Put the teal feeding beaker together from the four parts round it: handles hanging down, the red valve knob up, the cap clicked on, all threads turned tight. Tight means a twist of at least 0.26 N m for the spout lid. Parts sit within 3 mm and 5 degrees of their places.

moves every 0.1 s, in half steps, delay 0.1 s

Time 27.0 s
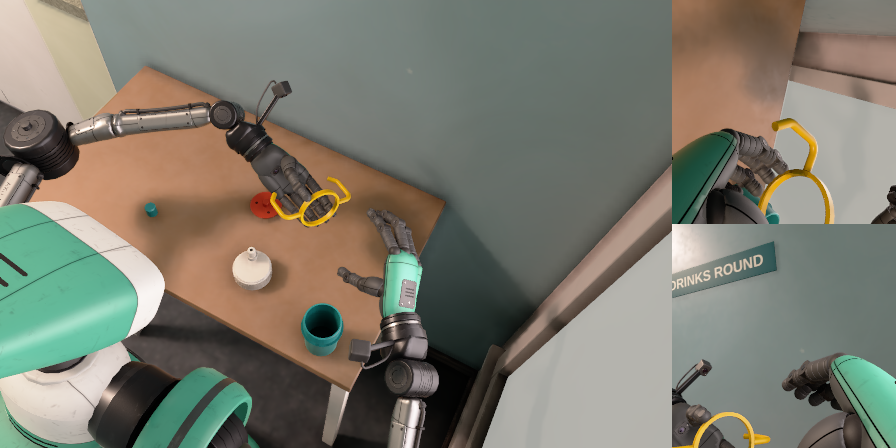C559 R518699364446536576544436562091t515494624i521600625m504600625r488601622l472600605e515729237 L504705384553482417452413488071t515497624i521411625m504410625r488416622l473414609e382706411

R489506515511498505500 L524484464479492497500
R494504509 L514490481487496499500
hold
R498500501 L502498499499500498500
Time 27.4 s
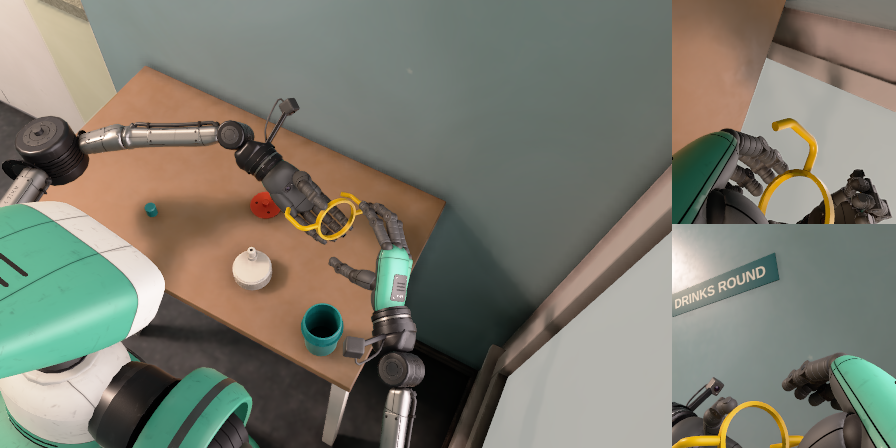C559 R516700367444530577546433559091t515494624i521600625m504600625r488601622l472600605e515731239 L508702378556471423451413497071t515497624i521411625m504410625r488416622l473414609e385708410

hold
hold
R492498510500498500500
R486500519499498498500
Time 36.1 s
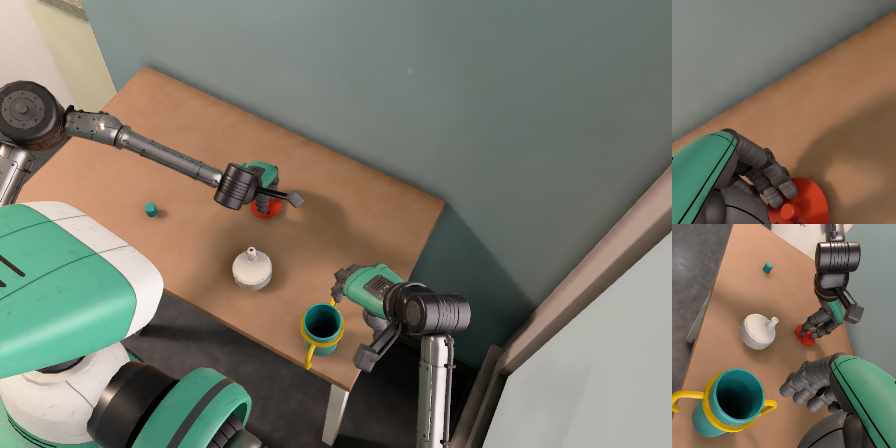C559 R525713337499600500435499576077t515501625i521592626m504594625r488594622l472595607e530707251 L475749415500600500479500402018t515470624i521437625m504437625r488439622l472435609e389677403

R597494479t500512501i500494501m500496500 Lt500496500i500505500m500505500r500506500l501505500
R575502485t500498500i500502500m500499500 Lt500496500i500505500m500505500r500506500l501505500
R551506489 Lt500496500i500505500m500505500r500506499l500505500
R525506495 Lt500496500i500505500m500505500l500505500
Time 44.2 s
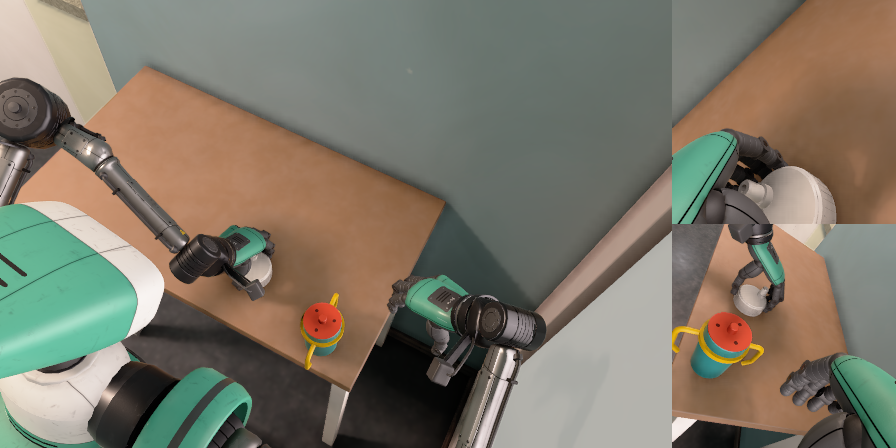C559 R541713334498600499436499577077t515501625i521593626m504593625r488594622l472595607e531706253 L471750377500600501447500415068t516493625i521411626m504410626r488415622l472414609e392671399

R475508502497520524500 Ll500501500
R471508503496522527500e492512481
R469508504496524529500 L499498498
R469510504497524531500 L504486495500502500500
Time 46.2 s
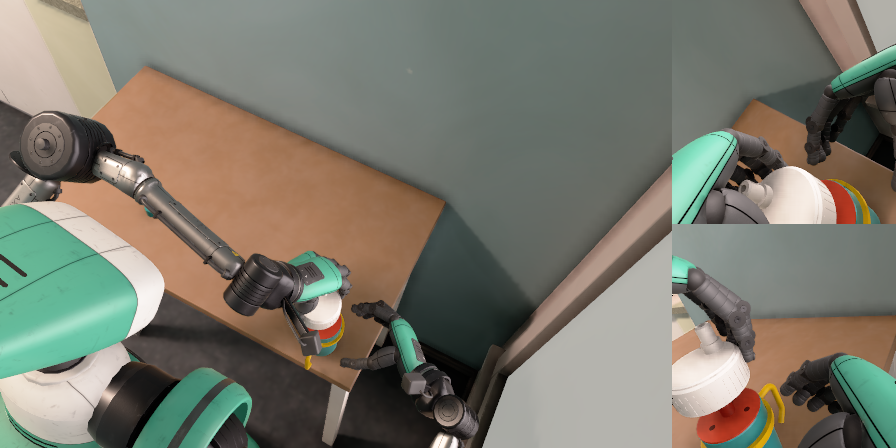C559 R518735337418550528527492596077t515501625i521593626m504593625r488594622l472595607e507728230 L505719344499600502421500438067t516493624i521411625m504411625r488416622l472415609e416664377

R493534497496522527500 L504504495
R494526499497516521500 L500498500501500497500
R496518498497510514500
hold
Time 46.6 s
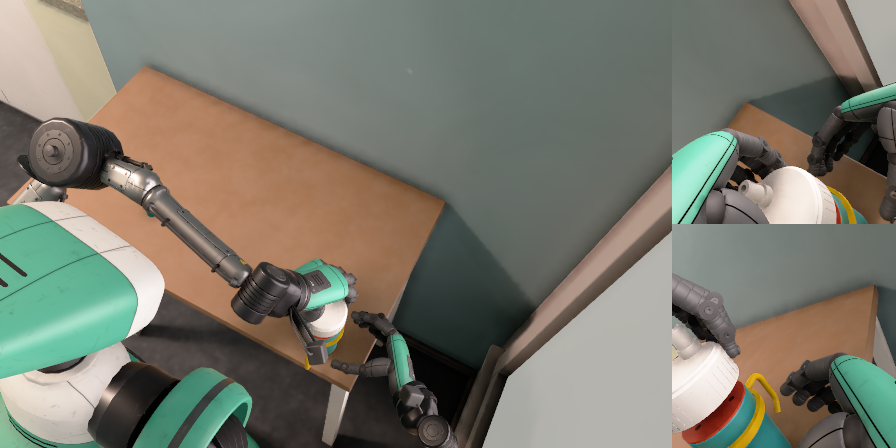C559 R517741337415537538540499591077t515501625i521593626m504593625r488594622l472595607e502730227 L506720343499600502421500439067t516493624i521411625m504411625r488416622l472415609e417665377

hold
hold
R488502503500504500500 L496508498497500499500t500467495i499520499m500513498
R478504507500508500500 L493518497496500498500t500465494
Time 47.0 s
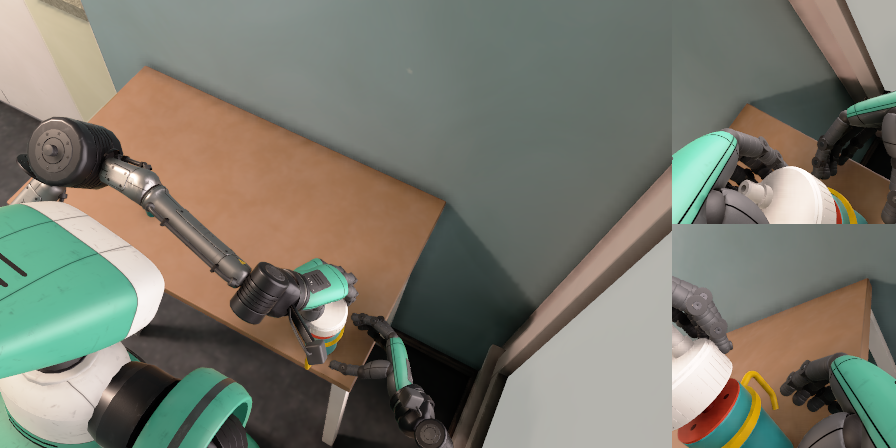C559 R517742337415535539542501591077t515501625i521593626m504593625r488594622l472595607e500731227 L506720343499600502421501439067t516493624i521411625m504411625r488416622l472415609e416665377

R471506510502510499500e478500489 L493522497m501514498
R469506511502510499500e479494487 L497520499r500505500
R471506510 L500520500
R473504511 L500520500
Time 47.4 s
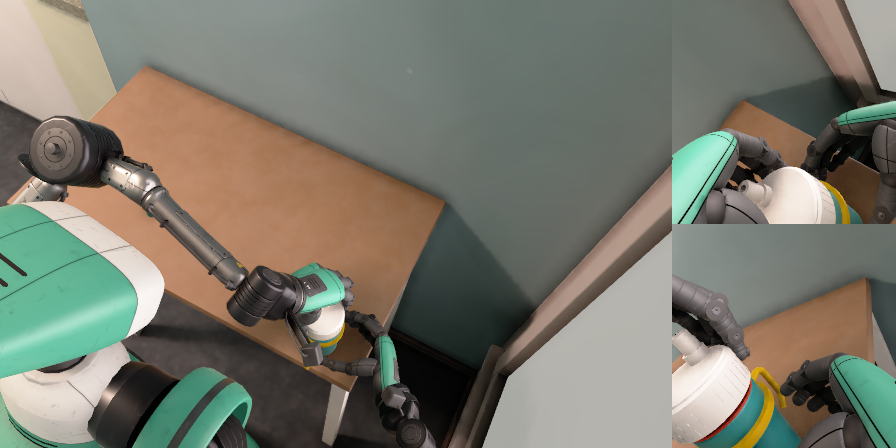C559 R511743339418535545548501588077t515501625i521593626m504593625r488594622l472595607e496730224 L505724343500600500421500439067t515493624i521412626m504411625r487417622l472415609e416666378

R477504513 Lt502466495
R481504511i500498500m500497500r500498500l500491502 L499504498
R487502506t500506500i500493500m500492500r500492500l500486502
Rt500509500i500489500m500488500r500488500l500484502
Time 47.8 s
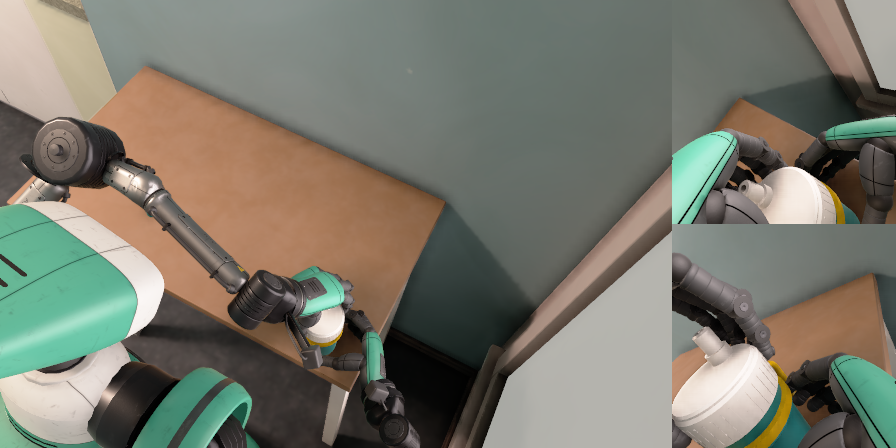C559 R506744342418535545548501587076t515501625i521593626m504591625r488593622l473590608e496730224 L505726343500600501421501439067t515493625i521412626m504411625r487417622l472415609e417667378

R500500500t500509500i500489500m500488500r500488500l500494500
Rt500509500i500489500m500488500r500488500l500495500
Rt500498500i500501500m500499500r500496500l500502500
Rt500513499i500494500m500497499r500498500
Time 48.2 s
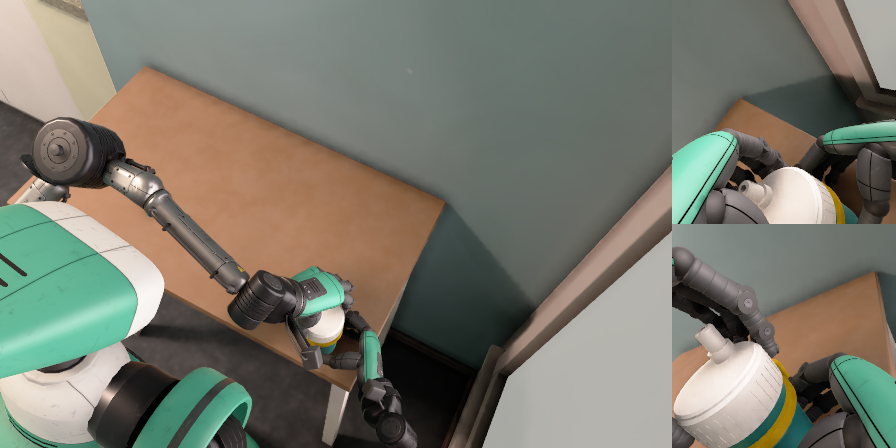C559 R506744342418535545549501587060t515508625i521583626m504582626r488580622l472579609e496730224 L505726343500600501421501439067t515493625i521412626m504411625r487418622l472415609e417667378

Rt501530496i499487499m500494498r500497499l500502500 L498502501500502500500t502467495i499519499m500512499r501502500
Rt502541491i499480497m500489497r500495499 L498502501500514500500t502468495i499518499
L497502499498530501500t502469496
Rt503541490i500477496m500485497l500496500 L497502499498560501500i500517499e472522548
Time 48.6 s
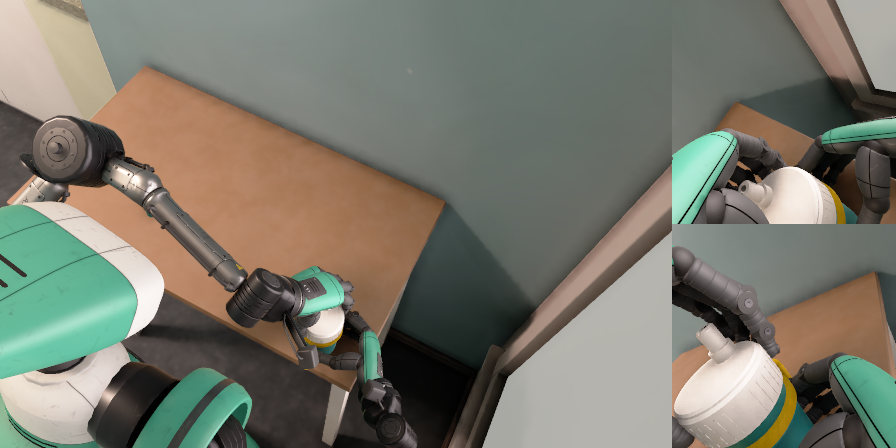C559 R506744342418535545548500587057t515510625i521582626m504582625r487580622l472580609e496730224 L505726343500600500415500447067t516493625i521412625m503411625r488418622l472415609e415668381

L496502501498586501500t501470496
L494502499500600500500
L496504501499604498500e479572558
L496502501498604501500t500471496
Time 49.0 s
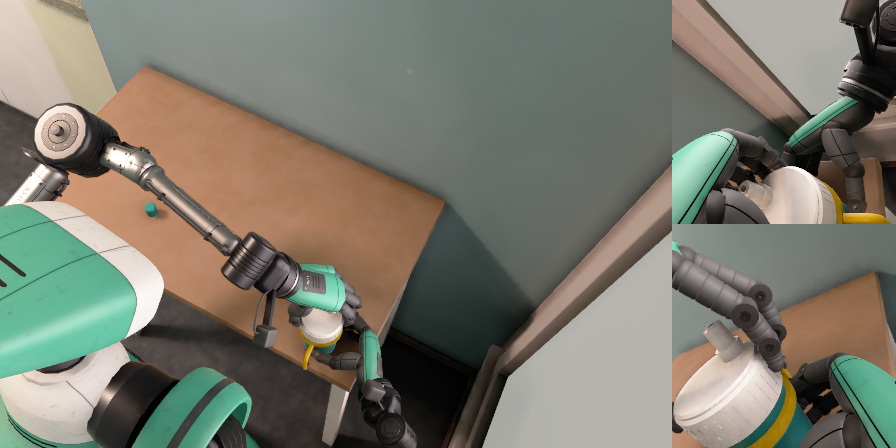C559 R506744342418535545549500587057t515509625i521582626m504581625r487579621l472577609e495730224 L504726343500600500400500509067t516493625i521412625m503411625r488417622l472415609e410678393

L497504502498604501500e507568522
L497504502498604501500e517540500
L497504502498604501500e533520480
L498504501498602501500e548518465
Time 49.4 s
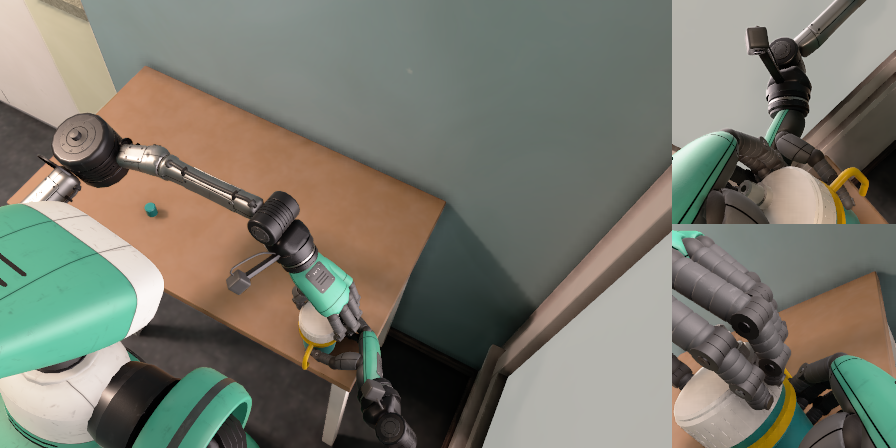C559 R506744342418535545549500587057t516510625i521582626m504581625r487579621l472577609e495730224 L504726343499600500432500573067t516493625i521412625m503411625r488417622l472415609e413687394

L499504503498600501500e560518449
L498502501500582500500e554510448
L498502501500558500500t500478498i499513500m501509499
L498502501500530500500t500493500i500504500m500503500r500501500
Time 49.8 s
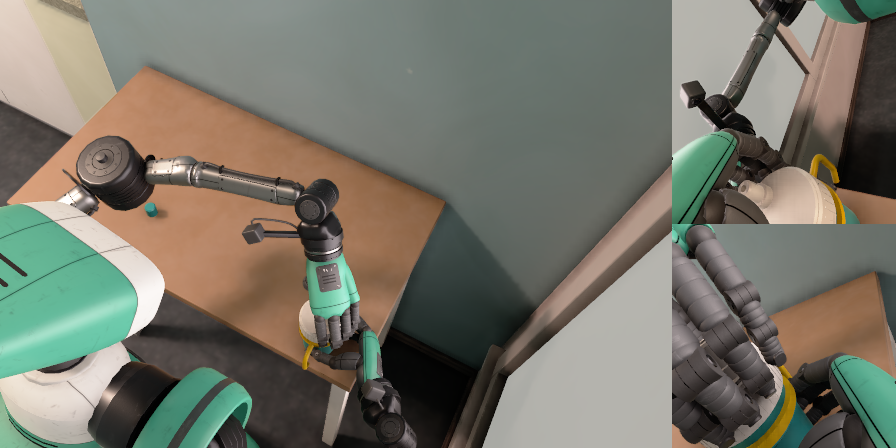C559 R506744342418535545549500587057t516510625i521582626m504581625r487579621l472577609e495730224 L504726343499600500479500598067t516493625i521412625m503411625r488417622l472415609e422690387

Lt500501500i500499500m500499500r500499500
Lt500501500i500499500r500498500l500498500
L500502500501500502500t500501500i500498500m500498500r500497500
L500502500t500502500i500498500m500498500r500497500l500497500
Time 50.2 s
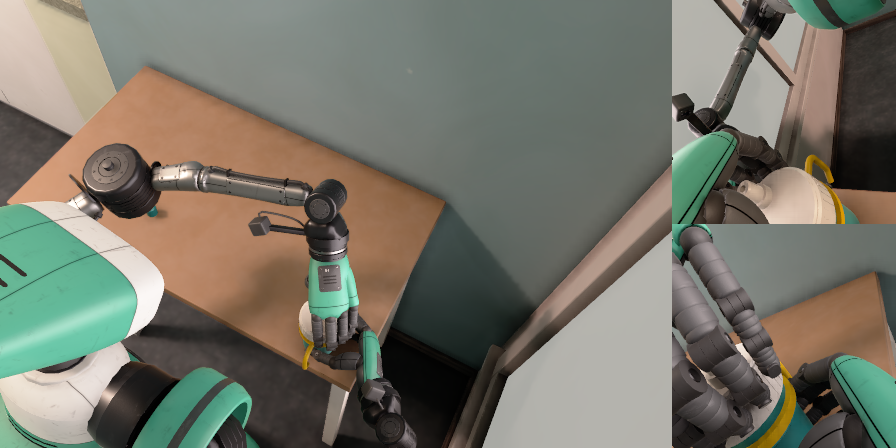C559 R506744342418535545549500587057t516510625i521582626m504581625r487579621l472577609e495730224 L504727343499600499487501599071t515496624i521410625m503410625r487416622l472414609e424691384

Lt500507500i500494500m500494500r500493500l500493499
Lt500510500i500491500m500491500r500487500l500488496
L500498500500498500500t500508500i500494500m501493500r500488500
L500498500500486500500t500503500m501497500
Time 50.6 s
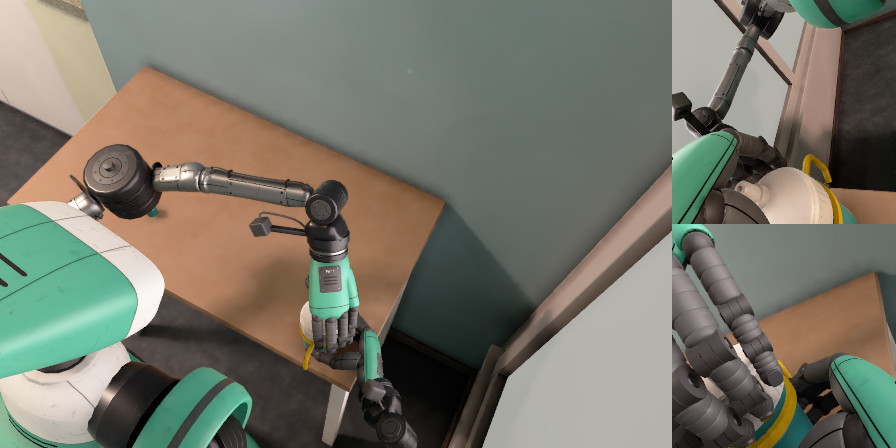C559 R506744342418535545549500587057t516510625i521582626m504581625r487579621l472577609e496730224 L504727343499600500487500599089t515505624i521401625m503401625r487404622l472402606e425691383

L500498500502470499500e474484525
L498498501502438499500
L499498498502408499500e431444547
L498498497500392500500
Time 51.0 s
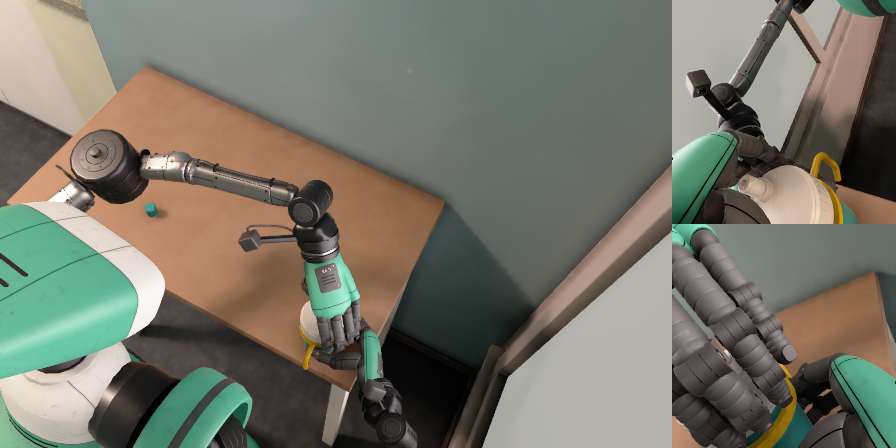C559 R506744342418535545548500587057t516510625i521582626m504581625r487579621l472577609e496730224 L504727344499600501448499586089t515505625i521402625m504401625r487401622l472401605e416684391

L498498494500390500500e437386492
Rt501541489m501486497 L499500496499396498500
L501500497499404498500e471392440
L501500497500408500500e490426439
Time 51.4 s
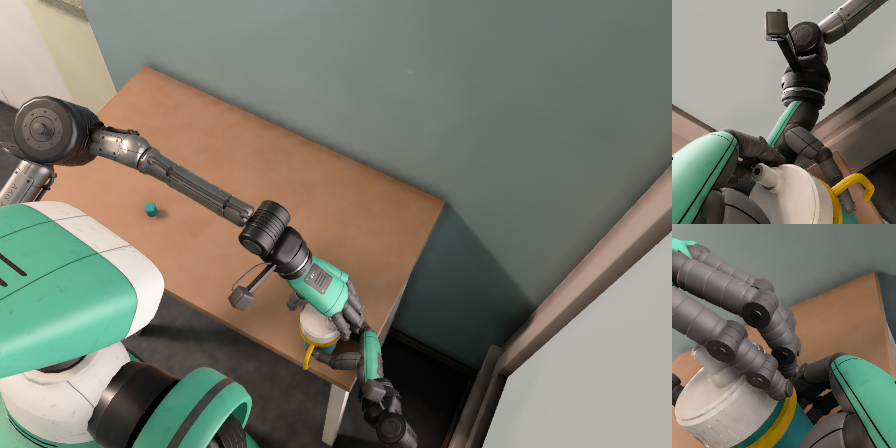C559 R506744342418535545548500587057t515510625i521582626m504582625r487579621l472577609e496730224 L504727343499600500404499528089t515505625i521402625m504401625r487401622l472401605e406662385

L501498497500408500500e508454444
L503498498500406500500e522478454
L505498497502400499500e542504462
L506498498502398499500e556528469
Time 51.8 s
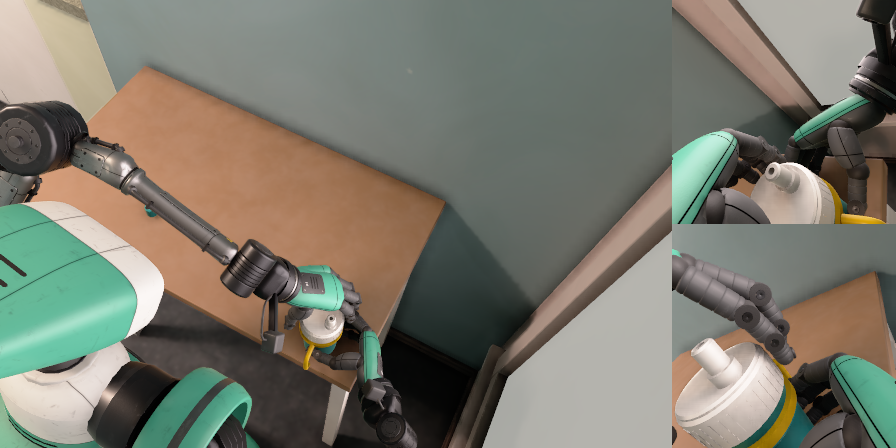C559 R506744342418535545548500587057t515510625i521582626m504582625r487579621l472577609e496730224 L504726343499600500407499462089t515505625i521402625m504401625r487401622l472401605e410656375

L503498498502416499500e554538480
L502498499500442500500t500497500i500503500m500503500r500503500l500503501e542538491
L500498500500472500500t500491500i500509500m500509500r500508500l500507503e524528500
Lt500489500i500512500m500512500r500511500l500509504
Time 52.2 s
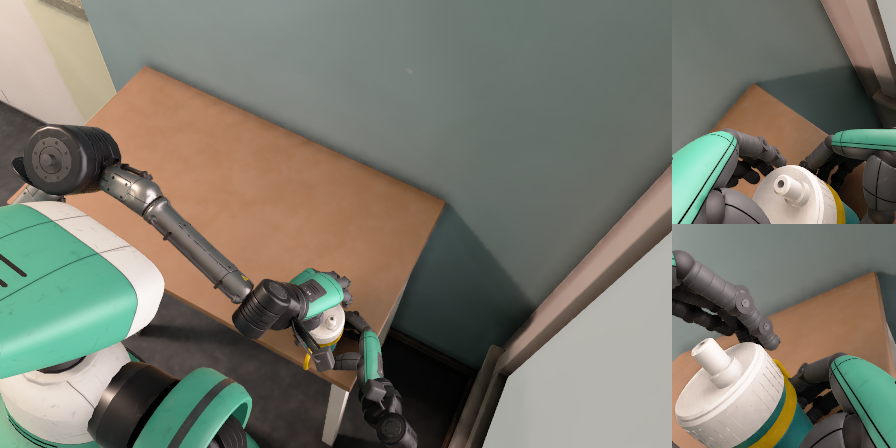C559 R506744342418535545549501587057t515510625i521582626m504582625r487579621l472577609e496730224 L505726343500600500432500426082t515502625i521405626m504404625r487404622l472404606e418663373

Lt500489500i500511500m500512500r500511500
L499498498498504501500t500498500i500501500m500499500r500504500e500508510
L498500497498514501500t500490501i500504501m500501500e499518523
L497502499500534500500t500478499i500510500m500503499
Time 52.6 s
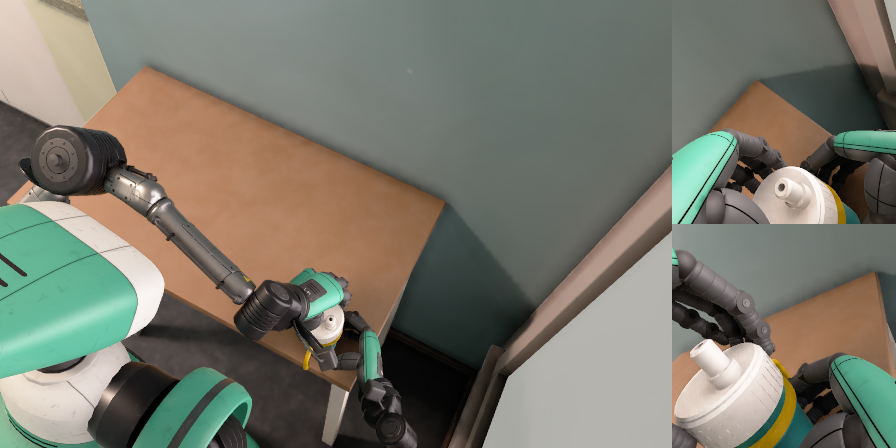C559 R506744342418535545549500587057t515510625i521582626m504581625r487579621l472577609e496730224 L505726343500600500430500429071t516495625i521409625m504409625r487413622l472410609e418665375

L497502499500568500500t500474498i500515500m500507499
L496502501500596500500t501474497i499518499m500510499
L497502502500608500500i499519499m500512499r500503500l500503500e460552576
L497502502498610501500e466558564
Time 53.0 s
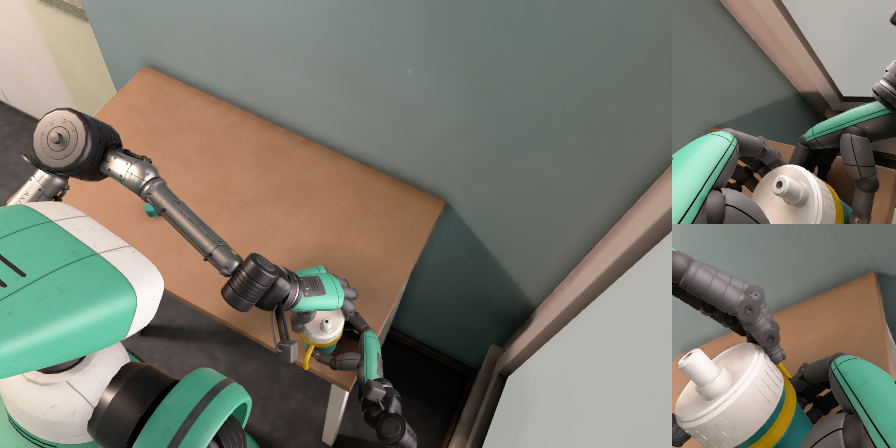C559 R506744342418535545549501587057t515510625i521582626m504582625r487579621l472577609e496730224 L504727343499600501402499481067t515492625i521410625m504409625r487413622l472411609e412673388

L497502502498610501500
L497502502499608498500
L498502504499606498500e517580515
L499502503498608501500e533546487
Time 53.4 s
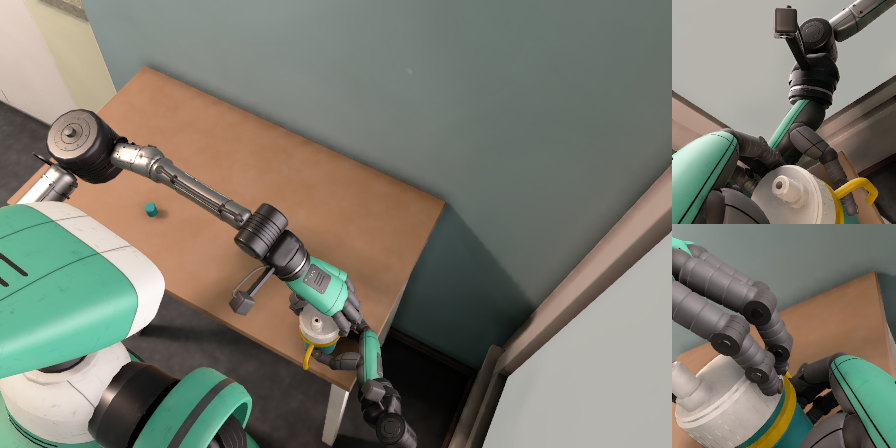C559 R506744342418535545549501587057t515510625i521582626m504581625r487579621l472577609e495730224 L504727343500600501416499554067t516492625i521410625m503410625r487415622l472414609e411689396

Rt503541490i499478496r501495500 L498504501499610503500e546510464
L500502500500608500500e559502448
L500502500500588500500e554496444
L500502500500562500500
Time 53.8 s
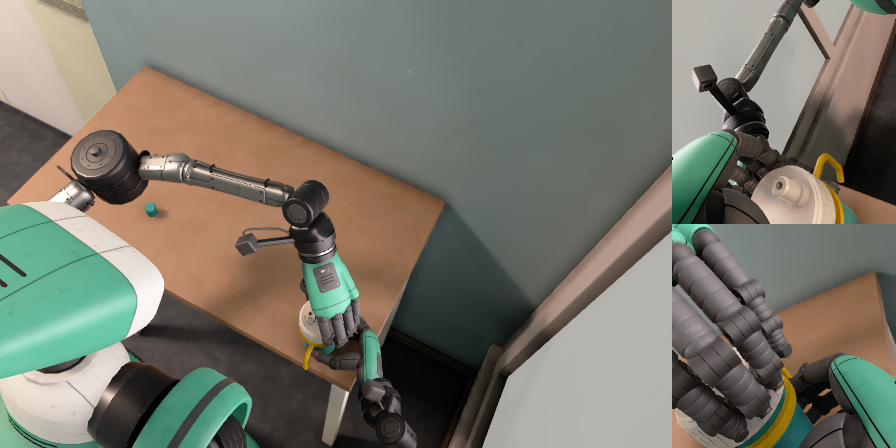C559 R506744342418535545549500587057t516510625i521582626m504581625r488579622l472577609e496730224 L504727343499600500467500594067t515492625i521411625m503410625r487415622l472414609e419690390

L498500501500534500500t501473496m501510499e526496470
hold
hold
hold
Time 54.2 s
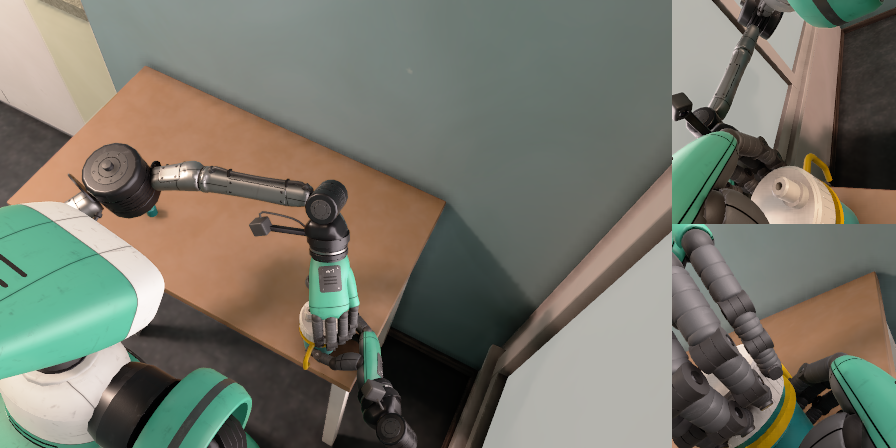C559 R506744342418535545549500587057t516510625i521582626m504581625r488579622l472577609e495730224 L504727344499600500488500599067t515493625i521411625m503410625r487415622l472414609e424690383

Lt501478498i500514500m501508500
Lt500492500i500505500m500503500
Lt500501500i500499500m500499500
Lt500501500i500499500m500499500r500498500l500498500
Lt500502500i500498500m500498500r500497500l500497500
Lt500502500i500498500m500498500r500496500l501500500
Lt501506500i500495500m500495500r500494500l500497499
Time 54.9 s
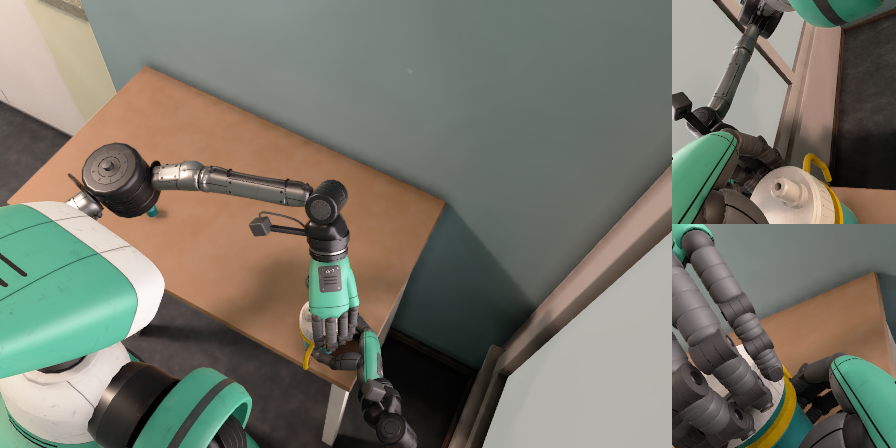C559 R506744342418535545549500587057t516510625i521582626m504581625r488579622l472577609e496730224 L504727344499600500487500599073t514495625i521408625m503407625r487413622l472411609e424690383

L500500500500496500500t501509500i500493500m500492500r500488500l500490496
L499500498500486500500m501494500
L499498498500470500500t500505500m501498500
L499496498500438500500e455472540
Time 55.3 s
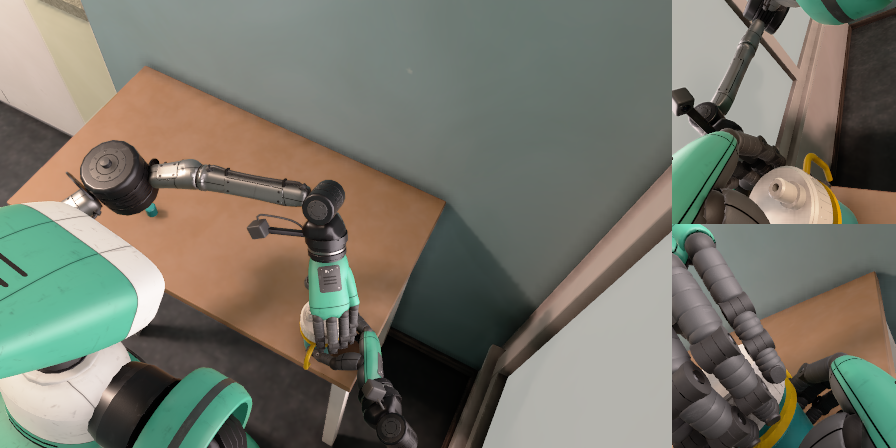C559 R506744342418535545549500587057t516510625i521582626m504581625r488579622l472577609e496730224 L504727343499600500477500597089t515504625i521401625m504401625r487401622l472402605e422689386

L499498498500408500500
L498498497500392500500e426412526
L497498495500390500500
L499498496500396500500
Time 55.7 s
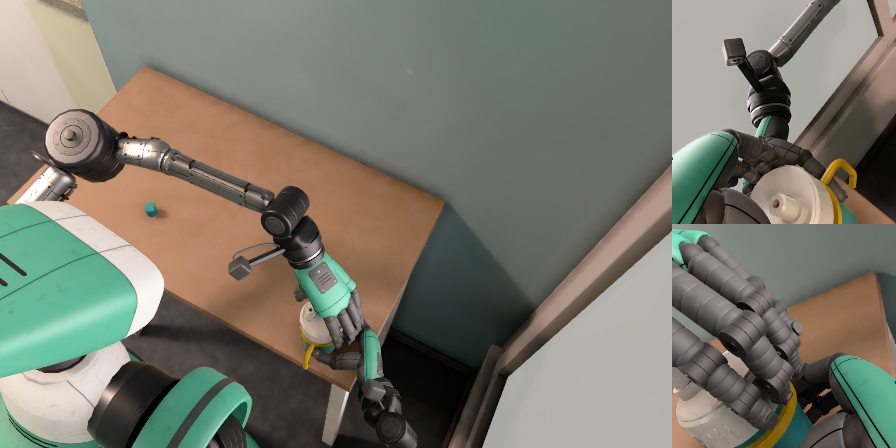C559 R506744342418535545548501587057t516510625i521582626m504581625r488579622l472577609e496730224 L504727343498600500419498559089t515505625i521401625m504401625r487401622l472401605e409673391

L502498496501406497500e473394439
L501498497501410497500i500501500e489420435
L501498497500408500500e504448442
L502498496498404501500e522476451
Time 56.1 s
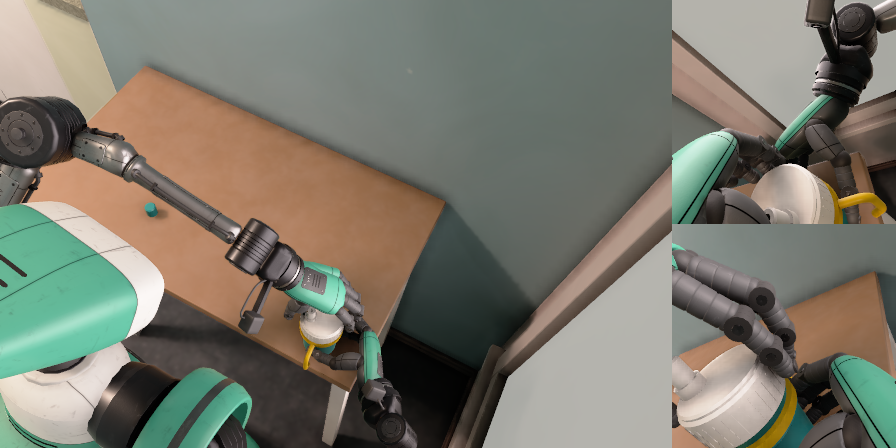C559 R506744342418535545548500587057t516510625i521582626m504581625r488579622l472577609e496730224 L504726343499600500400499497089t515505625i521402625m504401625r487401622l472401605e406656379

L505498497500398500500e541502460
L504498499500398500500e555526470
L504498499500416500500e554538480
L502498499500442500500t500497500i500504500m500503500r500502500l500502501e542538491
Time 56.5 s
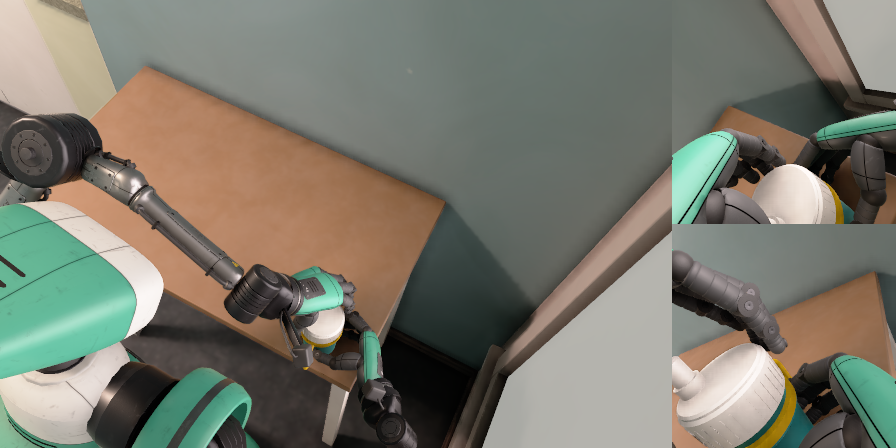C559 R506744342418535545549500587057t516510625i521582626m504581625r488579622l472577609e496730224 L505726343500600500424500435089t515505625i521402625m504401625r487401622l472401605e415659372

L500500500500472500500t500492500i500510500m500509500r500508500l500506503e524528500
Lt500489500i500513500m500512500r500511500l500509504e512518507
Lt500490500i500506500m500511500r500511500l500510503
L499500498501504502500t501500500i500501500m500499500r500506500l500505502
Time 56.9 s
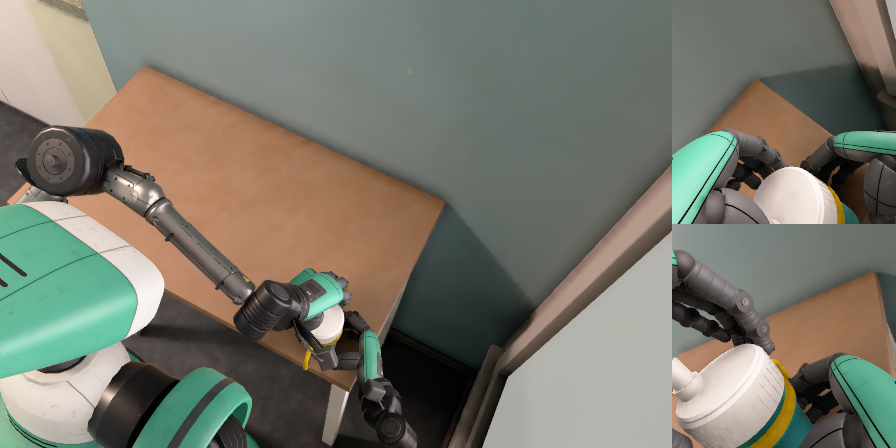C559 R506744342418535545548500587057t515509625i521581626m504581625r488579622l472577609e496730224 L505726343500600500433500426070t515496625i521410625m504411625r487411622l472410609e418663373

L498502497501516502500t500492501i500506501m500500499e496514519
L498502497500534500500t501480500i500512501m500503500
L497502499498566501500t501474498i500516500m500507499
L496502501498594501500i500516500m500507500
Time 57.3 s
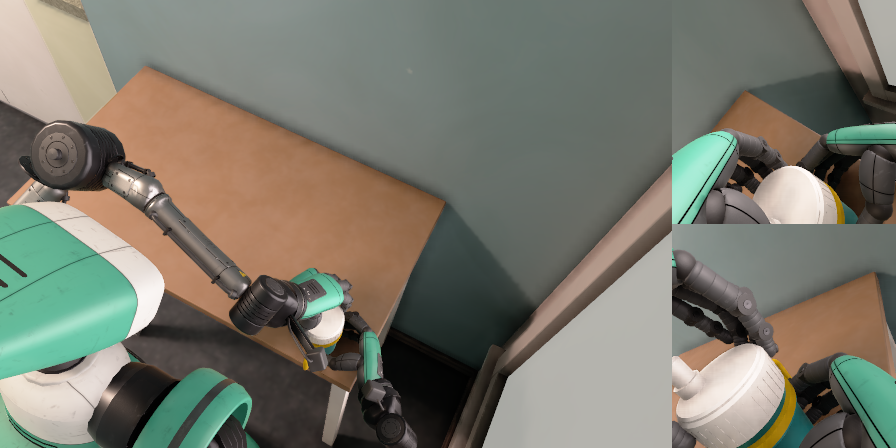C559 R506744342418535545549500587057t515509625i521581626m504581625r488579622l472577609e495730224 L505726342500600500416500445068t515492625i521410626m504409625r487414622l472411609e416667380

L494502502500610500500t502476497i500519499m500510499r500502500l500502500e457554583
L495502503499612498500i499520499r500503500l500503500e466558567
L497502502497608499500
L498502501498604501500
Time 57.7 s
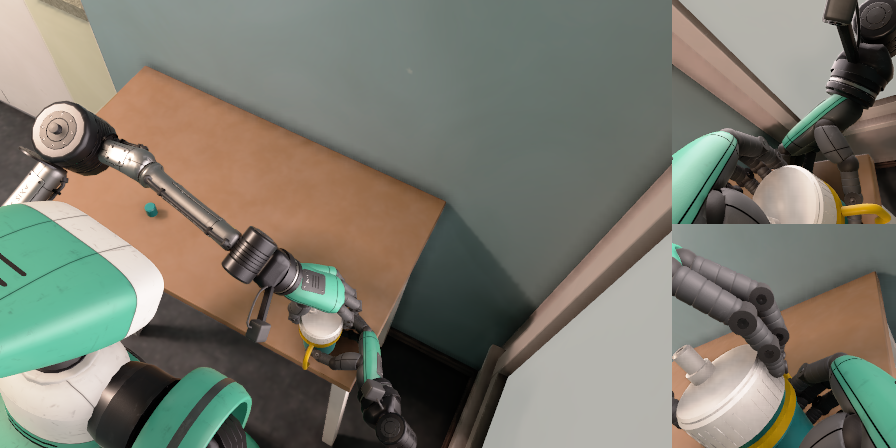C559 R506744342418535545549500587057t515509625i521581626m504581625r488579622l472577609e495730224 L504727343500600500401500510067t515492625i521410625m503410625r487416622l472414610e410675391

L498502501500604500500e520584515
L498504501500606500500e533560492
L497504502500608500500e543522471
L498504501500610500500e557498449
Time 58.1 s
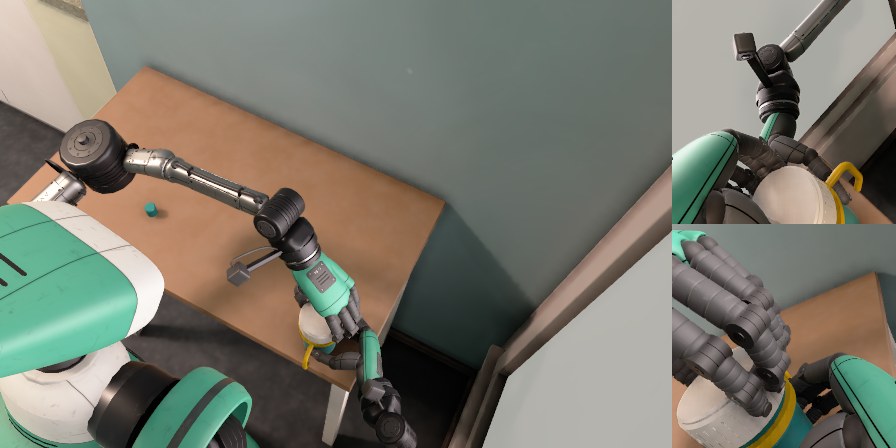C559 R506744342418536545549500587057t515509625i521581626m504581625r488579622l472577609e495730224 L504727343499600500441500581067t515492625i520410625m503410625r487416622l472414609e415691393

L500504500500592500500
L500502500500564500500e549506452
L498502501501534502500t502474497i500517499m501508500
L498502501501514502500
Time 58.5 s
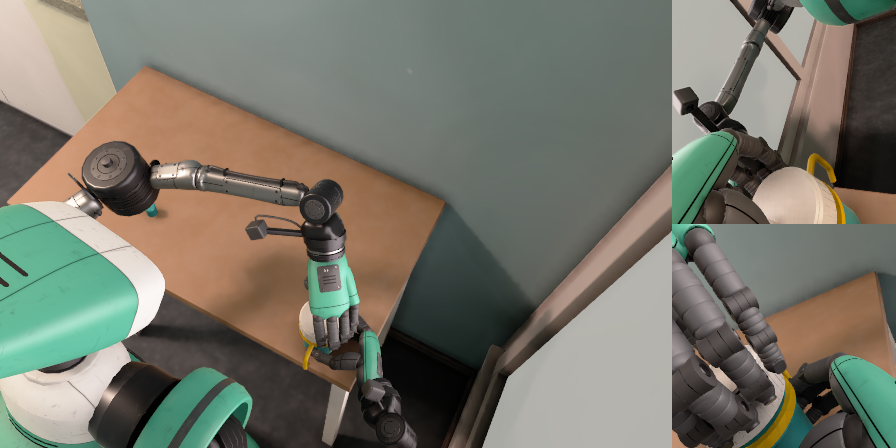C559 R506744342418535545549500587057t516509625i521581626m504581625r488579622l472577609e495730224 L504727343500600499485501599068t515493625i520411625m503411625r487416622l472414609e423692386

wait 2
Lt502477498i500514499m501507499
Lt501491500i500506500m500503500
L498502501503498501500t500501500i500499500m500499500
Lt500501500r500499500l500499500
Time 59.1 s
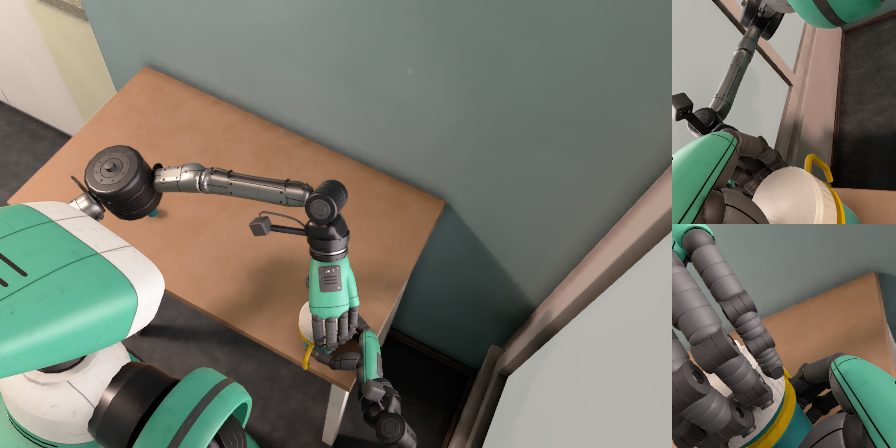C559 R506744342418535545549500587057t516509625i521581626m504581625r488579622l472577609e495730224 L504727343500600499488501599069t515494625i521411625m503410625r487416622l472414609e425692384

L498502501t500501500i500498500m500498500r500497500l500497500
Lt500502500i500498500m500498500r500496500l501499500
Lt501504500i500495500m500495500r500494500l501498500
L500500500500498500500t501509500i500493500m501492500r500487500l500489496
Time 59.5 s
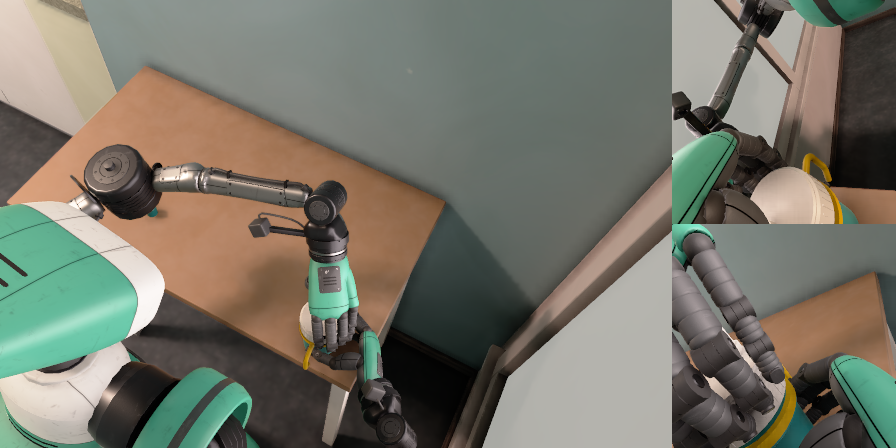C559 R506744342418535545549500587057t516510625i521582626m504581625r488579622l472577609e496730224 L504727343499600500487500599073t514496625i521408625m503408625r487413622l472413610e424691384

L499498498500488500500m501494500
L499498498500470500500
L497498499500438500500e454474543
L497498499500408500500
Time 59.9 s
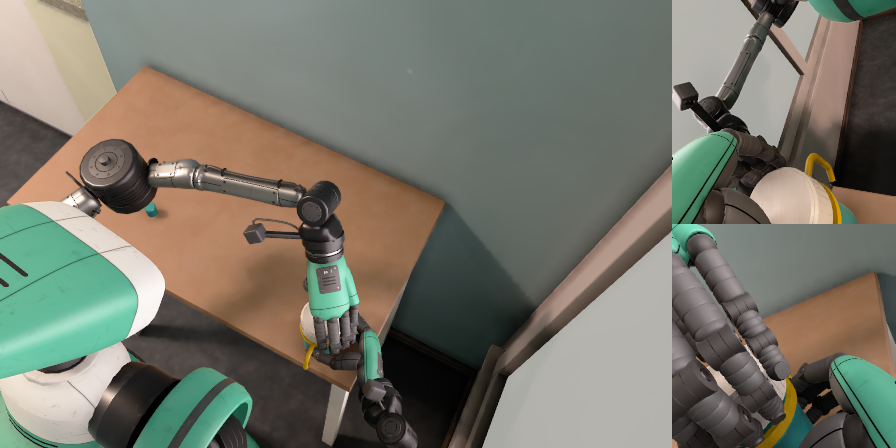C559 R506744342418535545549501587057t516510625i521582626m504581625r488579622l472577609e496730224 L504727343499600500472499596088t515505625i521402625m504401625r487401622l472402606e422691386

L498498497500392500500e429420534
L499498496499390498500
L501496494499396498500e453378467
L499498496500404500500e472386442
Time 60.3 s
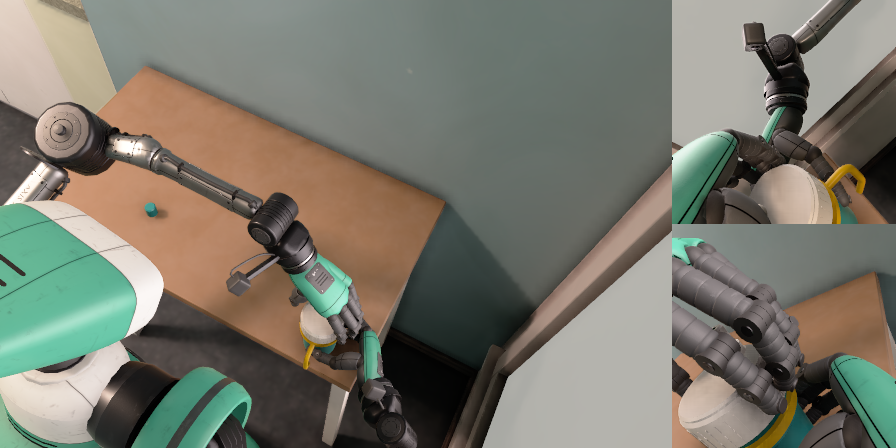C559 R506744342418535545549500587057t516510625i521582626m504581625r488579622l472577609e496730224 L504727343499600500414499552089t515505625i521402625m504401625r487401622l472402606e409676392

L501498497500408500500e490418439
L503498498500408500500e507454449
L503498498500406500500e525484459
L503496498500398500500e544508465
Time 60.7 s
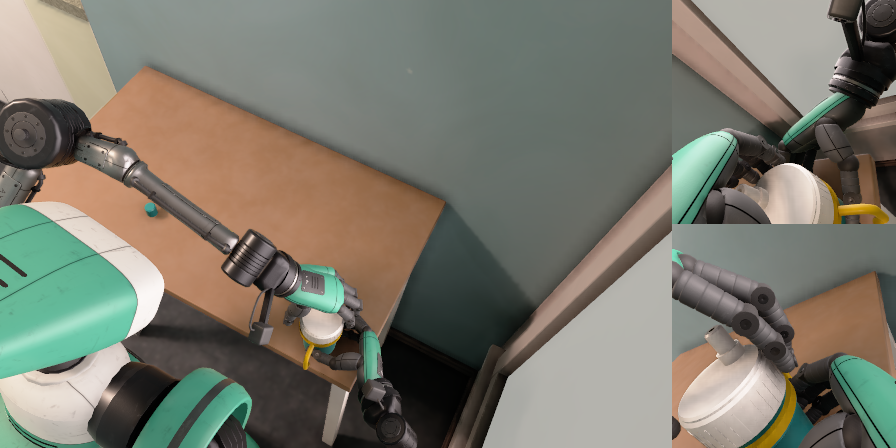C559 R506744342418535545548501587057t516510625i521582626m504581625r488579622l472577609e496730224 L504727343499600500402499480089t515505625i521402625m504401625r487401622l472402606e408659379

L503498498502398499500e558532472
L503498498502416499500e557540478
L503498498500444500500t500498499i500505500m500503500r500502500l500503501
L500498500498472501500t500492499i500510500m500509500r500508500l500508503
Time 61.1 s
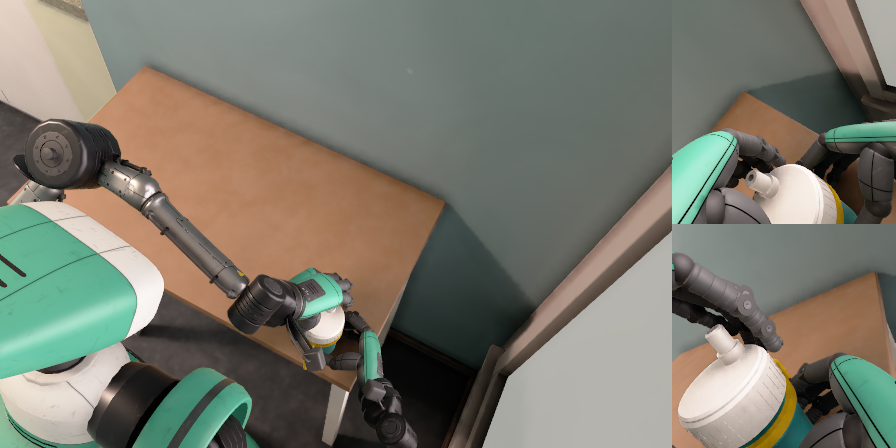C559 R506744342418535545549500587057t516510625i521582626m504581625r488579622l472577609e496730224 L505726343500600500430500429087t515504625i521402625m504402625r487401622l472403606e418664374

Lt500489500i500513500m500512500r500511500l500510503
L499500498t500489500i500501500m500512500r500511500
L499500498500504500500t500492501i500505501m500499500r500504500l500498499
L498502497500516500500t501480500i500512501m500502500
